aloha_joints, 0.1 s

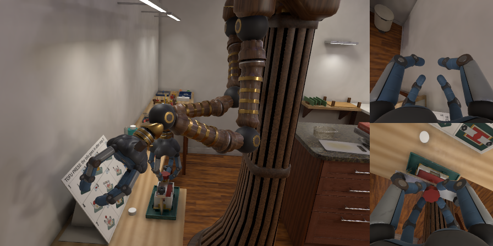R joints -95 40 63 71 -35 -92 149, 409 339 1056, 0 0 -100, -37 -93 0, 45, tips 0 -32 179, 32 0 178, 0 33 179, -33 -1 179. L joints -73 -15 114 112 0 -62 -156, 538 798 1258, 53 65 -54, 24 50 83, 54, tips 0 37 178, 37 0 179, 0 -37 179, -37 0 178. Torso joints 712. Base. Camera 293 1374 1659, 3 -94 -33, -100 -5 4
[-1.268, -0.265, 1.992, 1.949, 0.007, -1.077, -2.726, 0.27, 0.000, 0.037, 0.178, 0.037, 0.000, 0.179, 0.000, -0.037, 0.179, -0.037, 0.000, 0.178, -1.654, 0.700, 1.094, 1.244, -0.610, -1.601, 2.601, 0.23, 0.000, -0.032, 0.179, 0.032, 0.000, 0.178, 0.000, 0.033, 0.179, -0.033, -0.001, 0.179, 0.712, 0.000, 0.000, 0.000]

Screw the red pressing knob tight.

[-1.268, -0.265, 1.992, 1.950, 0.007, -1.077, -2.726, 0.28, 0.000, 0.036, 0.179, 0.036, -0.001, 0.179, 0.000, -0.036, 0.179, -0.036, 0.000, 0.178, -1.615, 0.655, 0.990, 1.245, -0.535, -1.631, 2.193, 0.27, 0.000, -0.036, 0.178, 0.036, 0.000, 0.178, 0.000, 0.036, 0.179, -0.036, -0.001, 0.179, 0.712, 0.000, 0.000, 0.000]
